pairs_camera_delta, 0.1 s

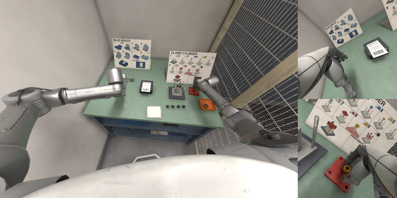R 441 -93 945, -1 58 81, 7 -81 58, 36, tips 14 25 134, 26 77 135, 7 77 135, -11 44 71. L -173 -86 732, 0 58 81, 16 80 -57, 104, tips 9 10 133, 25 -112 135, 6 -113 135, -11 -113 131. Base. Camera 756, 0 -58 -82

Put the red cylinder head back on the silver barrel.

R: position x=+0 y=+3 z=+5 rotation rx=+0.2 ry=+0.1 rz=+0.0 thumb thumb_x=+0 thumb_y=+0 thumb_z=+0 ring ring_x=+0 ring_y=+0 ring_z=+0 | L: position x=+0 y=+0 z=+0 rotation rx=+0.0 ry=+0.1 rz=-0.1
